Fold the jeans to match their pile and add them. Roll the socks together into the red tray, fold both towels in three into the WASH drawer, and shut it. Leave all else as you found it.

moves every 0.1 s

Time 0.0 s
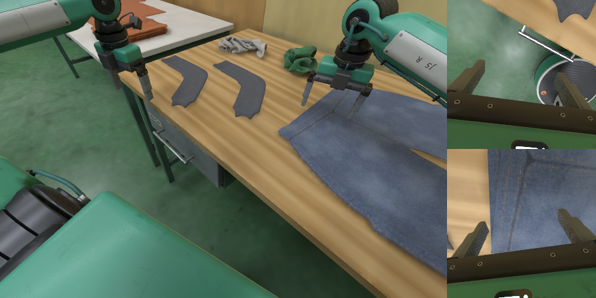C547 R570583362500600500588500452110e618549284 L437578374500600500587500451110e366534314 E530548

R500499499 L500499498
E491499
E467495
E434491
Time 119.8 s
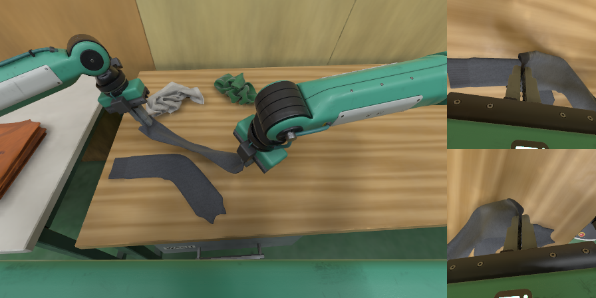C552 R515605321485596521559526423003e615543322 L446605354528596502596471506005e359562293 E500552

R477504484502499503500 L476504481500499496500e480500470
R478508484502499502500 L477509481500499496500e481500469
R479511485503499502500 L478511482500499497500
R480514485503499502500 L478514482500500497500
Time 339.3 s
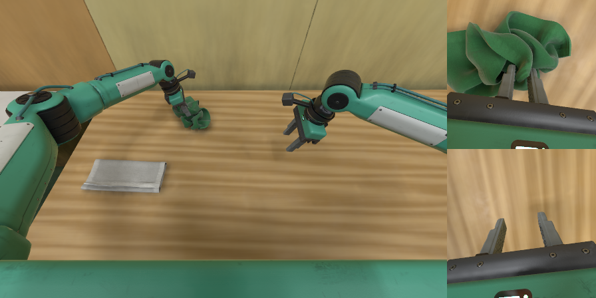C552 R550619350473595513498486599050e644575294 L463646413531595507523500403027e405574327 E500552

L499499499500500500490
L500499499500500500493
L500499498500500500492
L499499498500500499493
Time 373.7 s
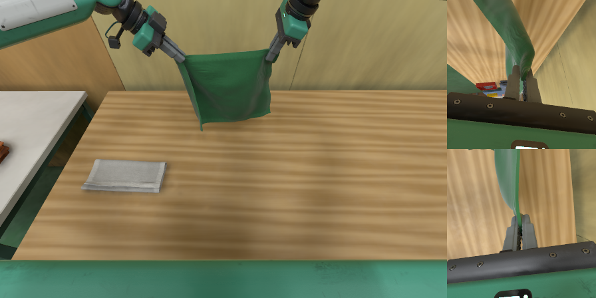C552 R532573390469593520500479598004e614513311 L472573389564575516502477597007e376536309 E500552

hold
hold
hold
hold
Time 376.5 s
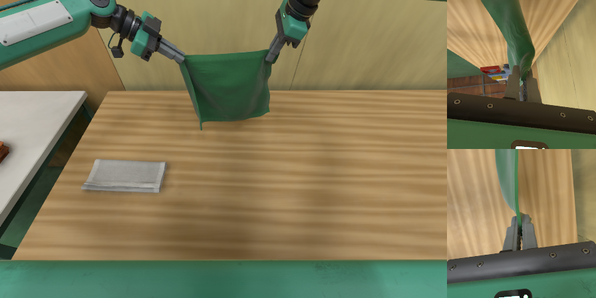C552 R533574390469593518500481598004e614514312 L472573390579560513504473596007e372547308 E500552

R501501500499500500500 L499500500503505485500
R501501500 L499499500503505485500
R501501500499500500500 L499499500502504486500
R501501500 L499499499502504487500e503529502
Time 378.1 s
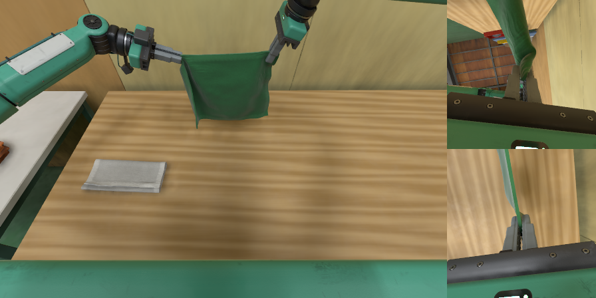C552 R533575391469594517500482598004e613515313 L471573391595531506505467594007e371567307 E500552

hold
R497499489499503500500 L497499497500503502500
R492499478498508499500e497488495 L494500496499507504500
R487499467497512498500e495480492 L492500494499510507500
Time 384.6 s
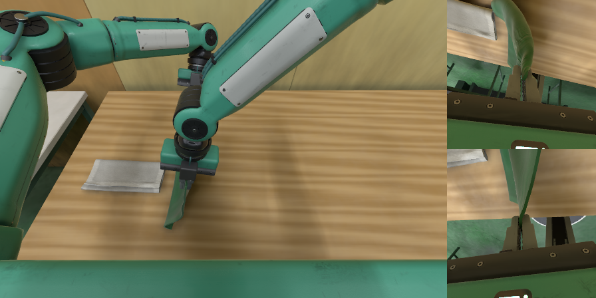C552 R480610305477597489597523501004e560493313 L480608366486583446599512493005e423541332 E500552

R527522498500500504500 L526522499e524515504
R526522499500500503500 L525522498502501500500e524514504
R526523499501500503500 L526522499503501500500e524514503
R525523499501500503500 L525522499e524516502
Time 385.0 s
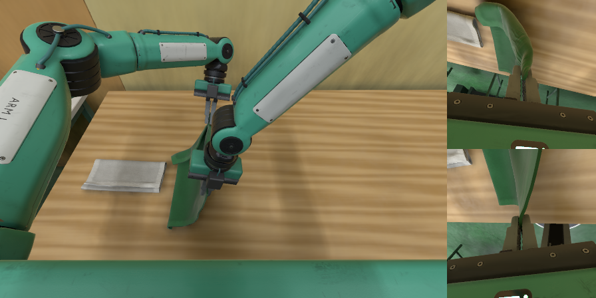C552 R491620305472595489596528501004e564494314 L490618366485584449599513493005e432546334 E500552

R525523498500500503500 L524524498502500500500e525517502
R524523499500500503500 L524523499503500500500
R524523499500500503500 L524522499504501500500
R521521498500500502500e506514510 L520519499
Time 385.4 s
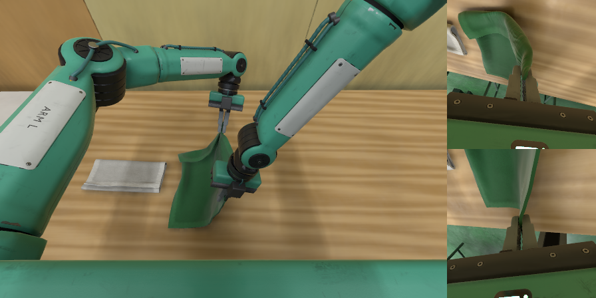C552 R500629305468594489595532501004e562496316 L500627367485586451599513493005e441553335 E500552

R517517498500500502500e525524516 L516516499502500500500
R515515499e539530519 L515514499502500500500
R518518498501501502500e553541520 L518516499503501500500
R521522498501500503500e562551518 L522520499503501500500
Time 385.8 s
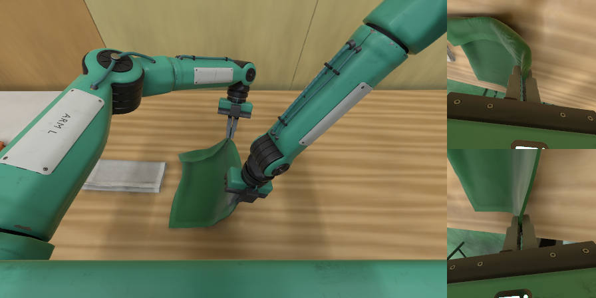C552 R508637305465593489594535500004e577507323 L508635367485588454599513493005e449557334 E500552

R524524497500500503500e563554511 L523524499504501500500
R524524498500500503500e558551503 L523525498504501500500
R521521498e550544497 L520524498504500500500
R519519498500500502500e541536494 L518522498504500500500
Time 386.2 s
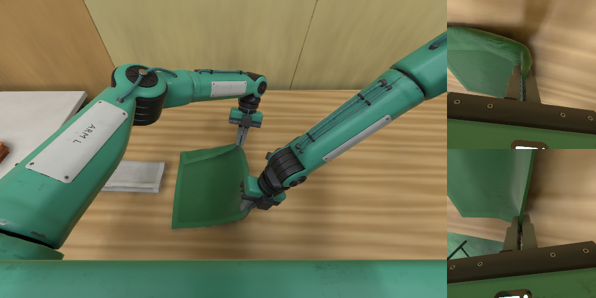C552 R517646305461591489592540500004e602529325 L517645366484590459599514493005e458564332 E500552

R515515498500500502500e530527493 L515518499504501500500
R512512498501500502500e521520493 L511514499503501500500
R507507499e511510496 L506509499
Re503502499 L501503499501500500500
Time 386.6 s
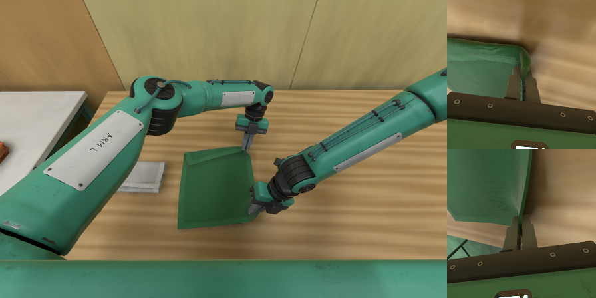C552 R523652305458590489591542500004e612538322 L523652367484591462599514493005e464569331 E500552

hold
hold
hold
hold
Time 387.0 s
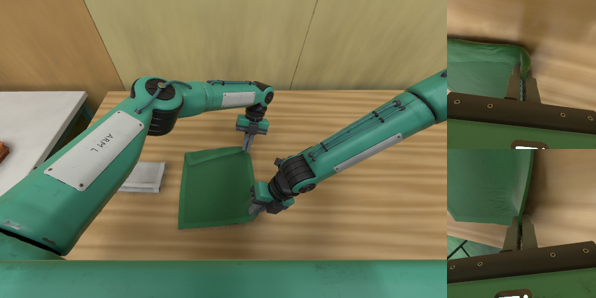C552 R523652305458590489591542500004e613539322 L523652367484591463599514493005e465569331 E500552

hold
R498500499 L498498498
hold
L498499499
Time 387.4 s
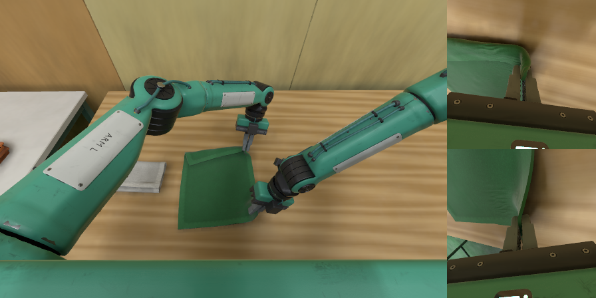C552 R523652305458590489591542500004e612539322 L523652367484591463599514493005e464568331 E500552

hold
hold
R500501498500500500518e501502500 L500500498500500500518
R501502498e506507498 L501501498
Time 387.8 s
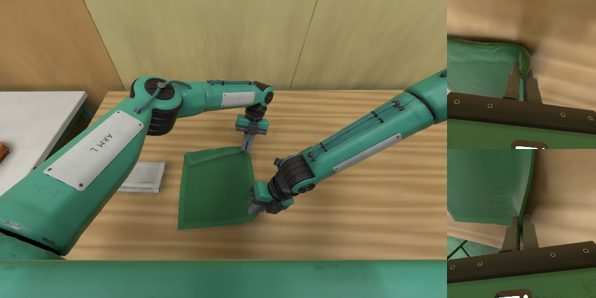C552 R523652305458590489591542500016e613539322 L523653367484591462599514493017e464569331 E500552

R502502499e508508497 L502501499
R502502499e507508497 L502501499
Re503504499
hold
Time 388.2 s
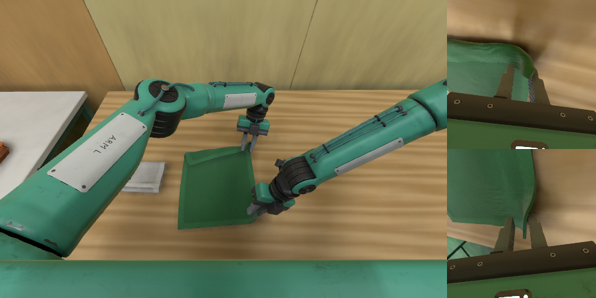C552 R524653305458590489591542500022e616543321 L524653367484591462599514493023e466570330 E500552

hold
hold
hold
R509499499e511501493 L505499497
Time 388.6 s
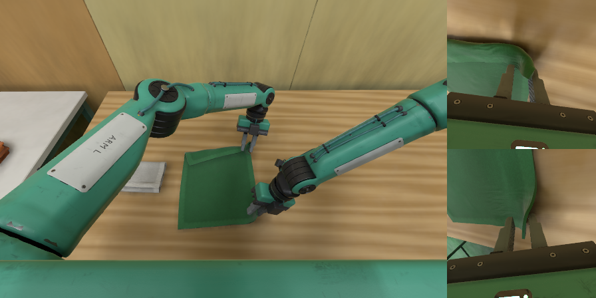C552 R524653305458590489591542500022e616543321 L524653367484591462599514493023e466570330 E500552

R517498499e523503485 L510498496
R521496498e528505480 L511495494
R518492498e528503479 L507492494
R512487498e523500481 L502485495
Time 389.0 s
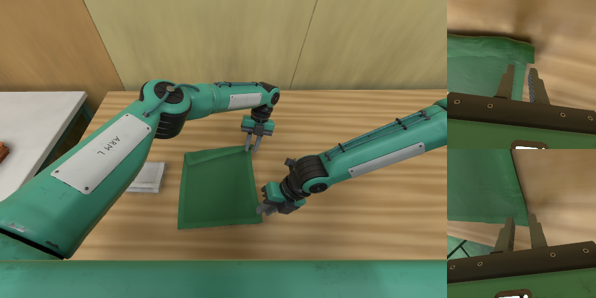C552 R531652305458590489591542500022e627544313 L527652365484591462599514493023e468569329 E500552

R505483499e519502483 L499480496
R502481499e517503484 L498477498
R501482498e515503486 L499479497
R500488498e510503491 L500485498
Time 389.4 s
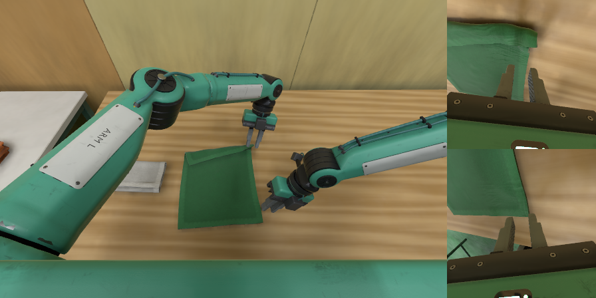C552 R534644305458590489591542500022e635545306 L528643364484591463599514493023e466563331 E500552

R499495499 L499494498
hold
hold
hold
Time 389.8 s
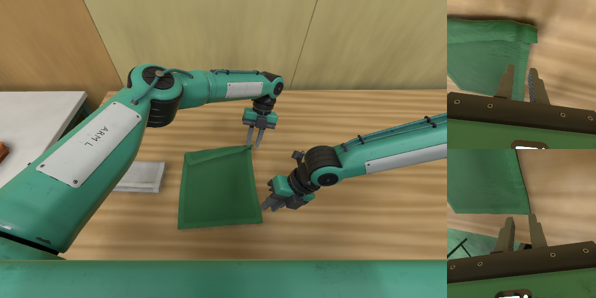C552 R534643305458590489591542500022e636545305 L528642364484591462599514493023e466562331 E500552

hold
R500495502501497499513 L493495499502504498513
R500491506503493498500e500497500 L487491500503508495500
R499487510506489498500e501501498 L480487501504511493500
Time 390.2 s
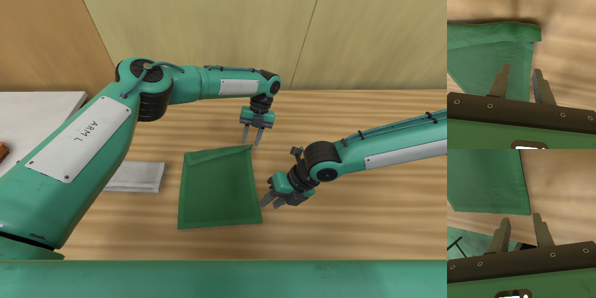C552 R534641307460591489591541508035e636544305 L524640364485593466598510486036e461560332 E500552

R499485512507487497500e502503498 L478486501505514492500
R500484514507487497500e503501498 L478485501505515491500
R500485515507487497500e499497501 L478486500505515491500
R500486515508487497500 L477487500505515491500
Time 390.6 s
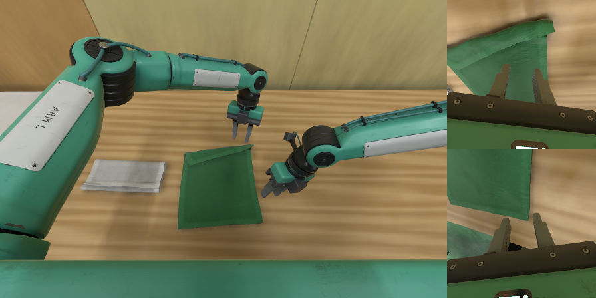C552 R534635314466594492589535530035e636544304 L515634365491597477594500465036e445552334 E500552

R499487516508487497500 L477488501506515491500
R499488517507487497500 L477489500506515491500e466488499
R500490519507486497500 L478490500505515491500
R500492519507486497500 L478492500505515491500
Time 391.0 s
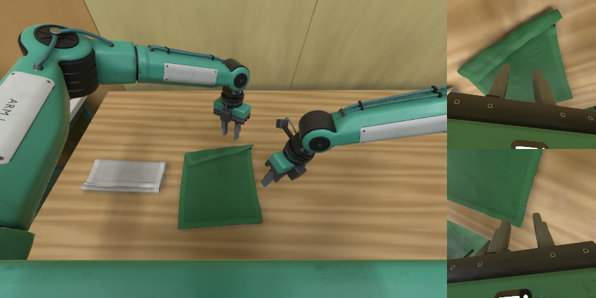C552 R535631320470595495583529547035e634540306 L508631365499599485585493447036e429546334 E500552

R500494520508487497500 L478494500505515491500
R499495519508486497500 L478496499505515492500
R499497520507485498500 L478498499505515493500
R498499521506484498500e492497508 L479499499506515494500
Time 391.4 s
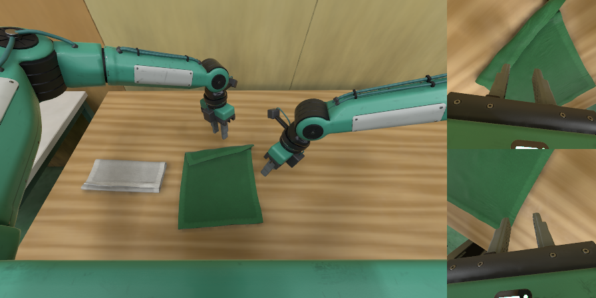C552 R535629331474597500570519569035e632538308 L498629366509599492567488427036e414546331 E500552

R497500521506484499500e489497509 L479500499506515496500
R496500523507483499500 L478500498506516497500
R495500524507483499500 L478499497505516497500
R494500525506483499500 L478499497506516496500e474501490
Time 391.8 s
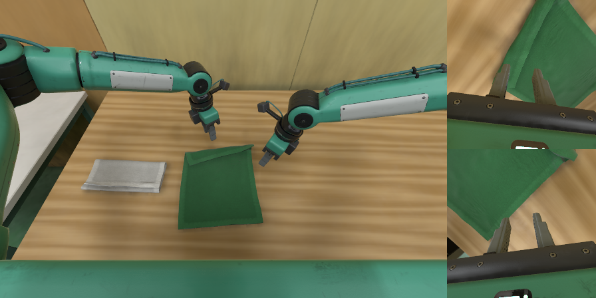C552 R533630341475597502551511585035e628538311 L489629365514599498548492413036e403547327 E500552

R493500525506483499500 L478500496506516496500e476501490
R492500526507483499500 L479501495506516497500e476501489
R491501527507482499500 L479502495506516497500
R491502528506482499500 L479502494505516497500
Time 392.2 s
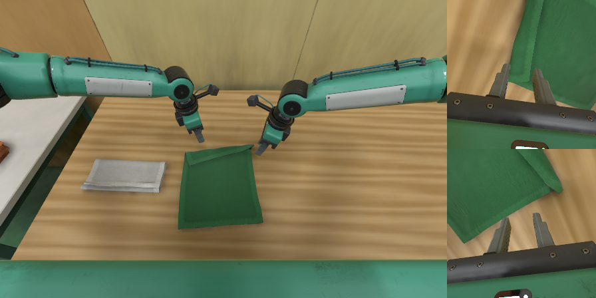C552 R529630352475597504527503596035e623539316 L480630363519598504526499403036e392546322 E500552

R491502529506483500500 L479502494505515496500
R491502527506484500500e484506512 L481503495505514496500
R491502524506486499500 L484503495505513497500
R493502520505489499500 L487502495504511498500
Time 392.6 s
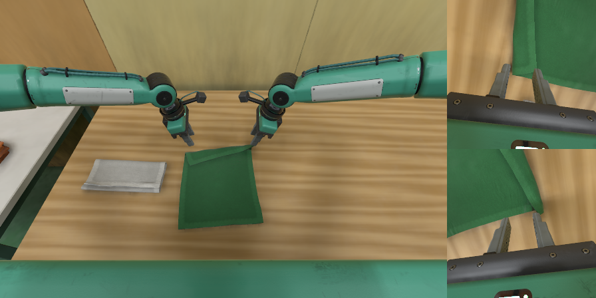C552 R526631363475597506505495600035e617542320 L473632361525597506506505400036e382549316 E500552

R495502515503492500500 L490502496503508499500
R498501507 L495501498502504499500
R500500502501498500500
hold
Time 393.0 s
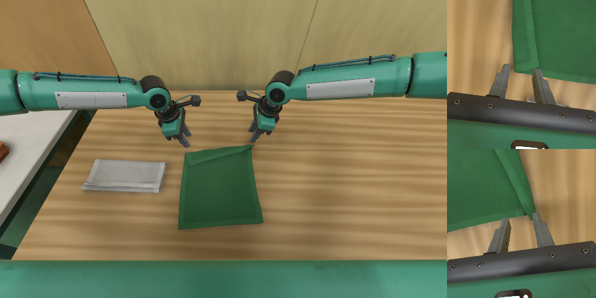C552 R525632367474596506499493600035e615544322 L471632361526596507501507400036e379550314 E500552

hold
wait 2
L501499499
R501498499
hold
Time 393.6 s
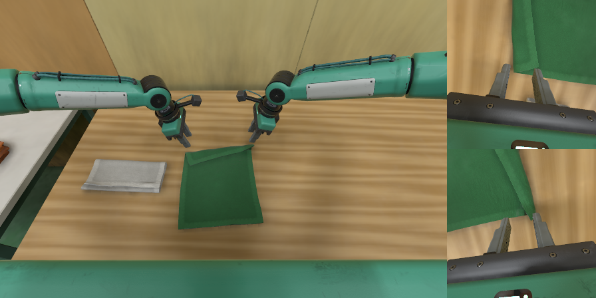C552 R525632367474596506499493600035e615543322 L471632361526596507501507400036e379550314 E500552

hold
hold
L502507497499497502503
L503515495499492504500
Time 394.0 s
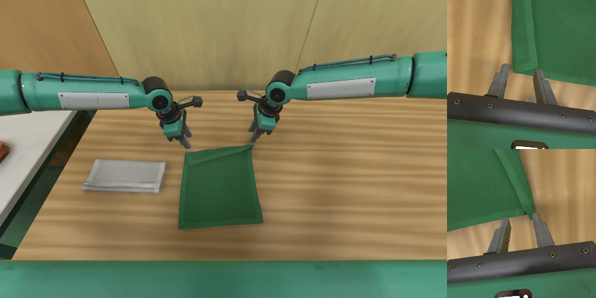C552 R525632367474596506499493600035e615543322 L472634361524597507504506400039e380551315 E500552

L504523492499488506500e517503512
L505527491498486507500
L506530490498485508500
L506530490498485508500
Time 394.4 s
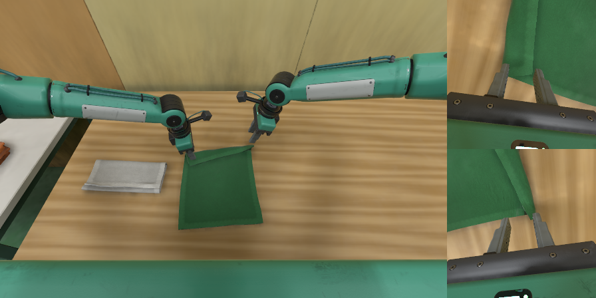C552 R525633367474596506499493600035e615544322 L473646358514599508521505402039e387554320 E500552

L505522492499488506500
R500499498 L503515494499492504500
R500499498 L501507497500496502500
L500502498
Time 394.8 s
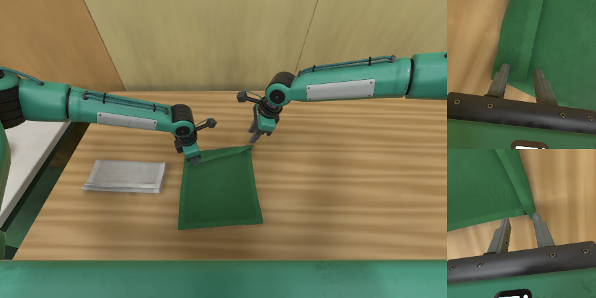C552 R525633366474596506499493600035e615544322 L475653355506599508533505406039e392557323 E500552

hold
hold
L500504499e503500502
L500509499
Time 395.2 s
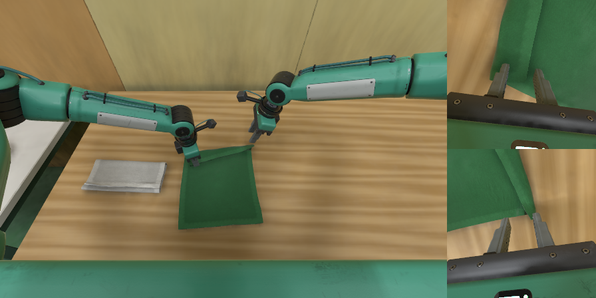C552 R525632367474596506499493600035e615543322 L475654355507599508533505406039e393556323 E500552

L500511499
L500510500
L499507499
hold
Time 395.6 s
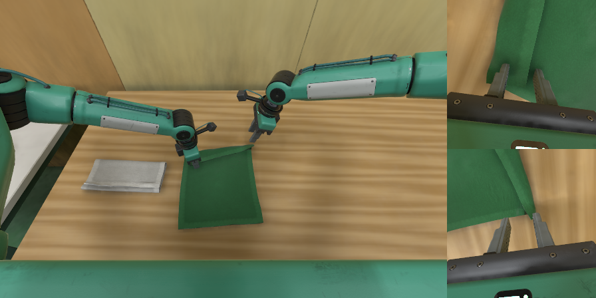C552 R525632366474596506499493600035e615543321 L475657355506599508533505406039e393558323 E500552

hold
L500500499500500500497
L500500500500500500490
L499500503501500501490
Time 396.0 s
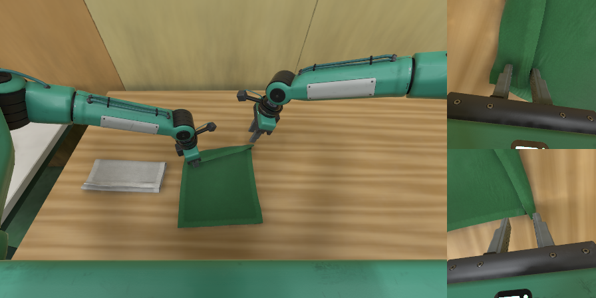C552 R525632367474596506499493600035e615543322 L475657356506599508533506406026e393558323 E500552

L498500506503500501490
L498500505
hold
hold
hold
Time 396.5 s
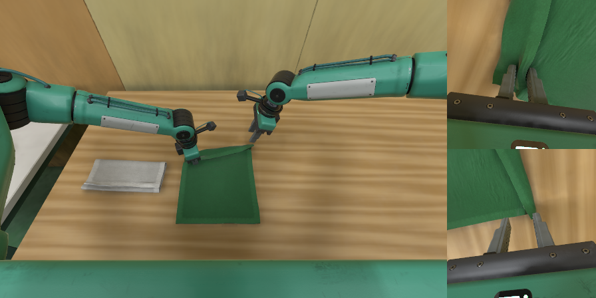C552 R525632367474596506499493600035e615543322 L474657357506599511533508406019e394558324 E500552

L499499501504500501491
L498499503507500502491
L498499504508500503494
L498499504508500503494
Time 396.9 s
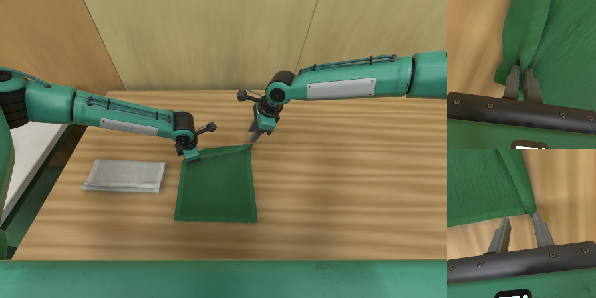C552 R525632367474596506499493600035e615543322 L474657358504599517533515407009e394558324 E500552

hold
hold
hold
L500495499499501499500
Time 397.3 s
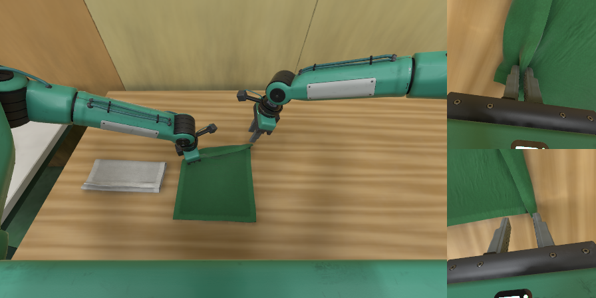C552 R525632367474596506499493600035e615543322 L473657359502598522533520408009e394557324 E500552

L499490500497502497500
Re499502501 L498486501494504494500e490493495
L497484503493506493500
L496487505491507493500
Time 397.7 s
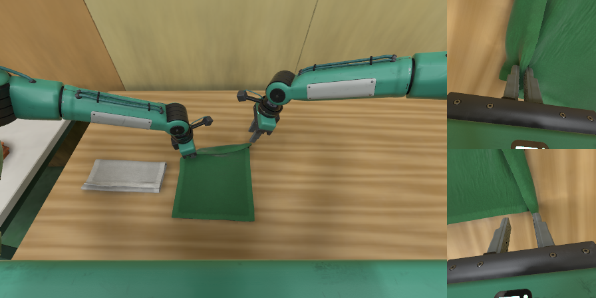C552 R525632367474596506499493600035e615544322 L472651360511599513527510404009e390555322 E500552

L496491507489507493500
L496493511489507493500
L496495512490507494500
L497496510493506495500
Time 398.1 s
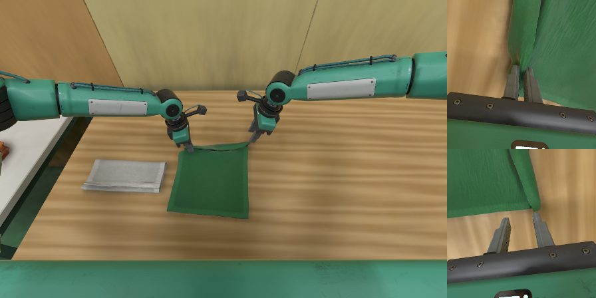C552 R525632366474596506499493600035e615544321 L471649365520598496517493402009e388557320 E500552

L497497507495504497500
hold
hold
hold
hold
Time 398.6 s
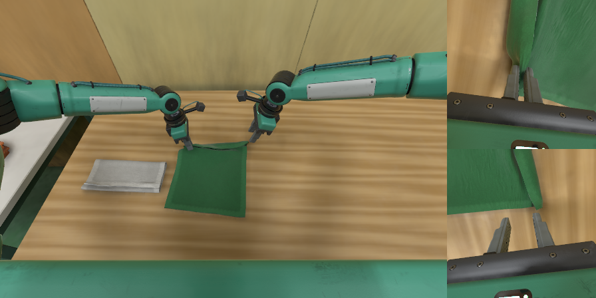C552 R525632366474596506499493600035e615544321 L470649366522597493515489402008e388559320 E500552

hold
L500503499501500500522
L500506499503501500500
L500508499504500500500
L500507499503500501500
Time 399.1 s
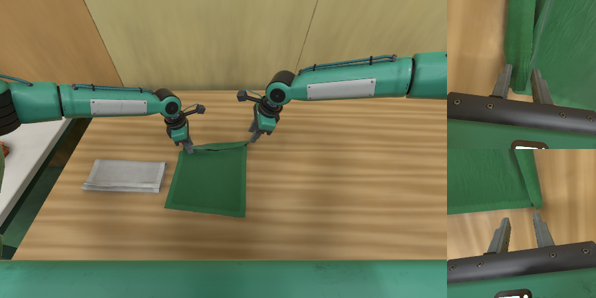C552 R525632366474596506499493600035e615544321 L470651367522597496515493401030e387560320 E500552

L500504499502500501500
L500501499
hold
hold
hold
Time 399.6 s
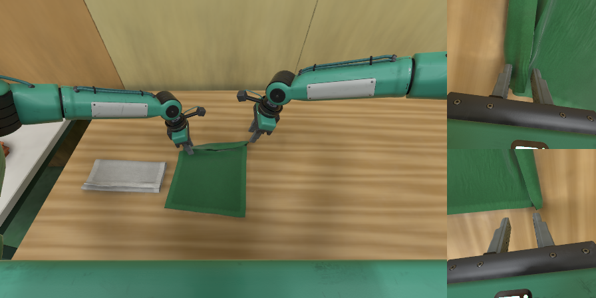C552 R525632366474596506499493600035e615544321 L470652367521598498515495401030e388560320 E500552

R499499495 L500487498501501499505e498492499
R498499490 L500474497503503498500e494486497
R494499478500501500500 L498465491505505498500e487482492
R492500467500502500500 L495467480505506498500e481484487
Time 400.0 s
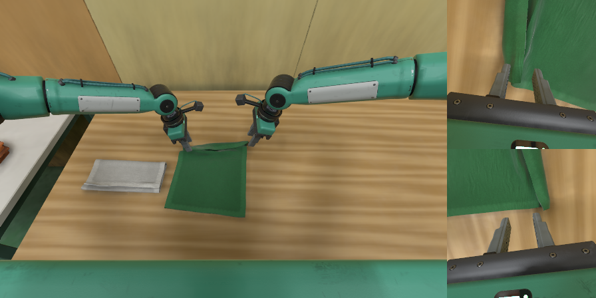C552 R523632360474596507500493600035e616543321 L470642364523597501509499400035e384555318 E500552

R489499461500502500500e499493499 L490474468505505498500e474486482
R488501460500502500500e498495500 L487486458503504499500e471492480
R488501460500503500500e496494502 L486492453502504499500e473495477
R489503458e496497502 L487496451502504499500e475497478
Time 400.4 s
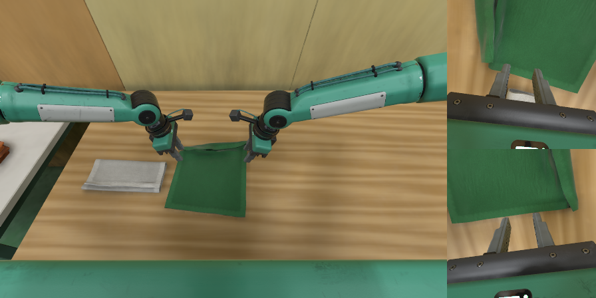C552 R519633344475596508504493600035e615540321 L464636347525597505503504400035e373550309 E500552

R490503456500502500500e495499503 L489498451501505499500
R491505453500503500500e494503504 L492500452501505500500
R491509452500503500500e493509506 L494503455501505500500
R492513451499503500500e490513508 L495507457500506500500
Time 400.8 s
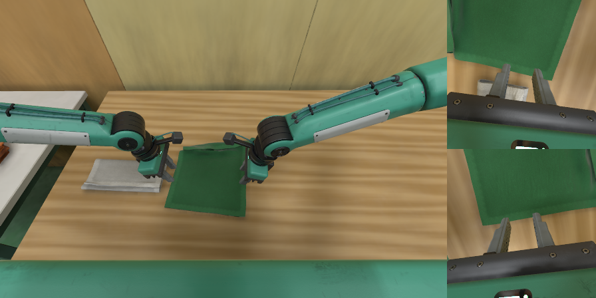C552 R515636325475596509508492599035e613540323 L461637328526596505496506400035e364550300 E500552

R493514455e489515509 L496510462500505500500
R495513461500502500500e490518508 L497511467500504500500
R496511469500502500500e491517507 L499509474500504500500
R498509476e493514505 L500508480500503500500
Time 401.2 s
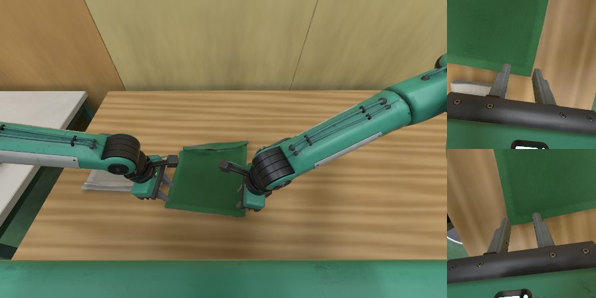C552 R513641310475596510511493599035e609548326 L460641315527596504490507401035e361553296 E500552

R499504487 L501504489
hold
hold
hold
R501521498 L498520499
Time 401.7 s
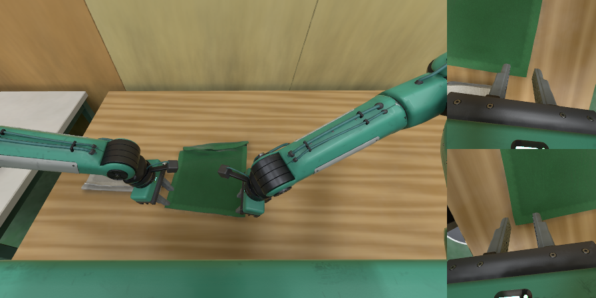C552 R513642308475596509511493599035e607550327 L460642314527596504490507401035e361554296 E500552

R501539496500501500500 L497538498500501501500
R501532497 L497531498
L499511499
hold
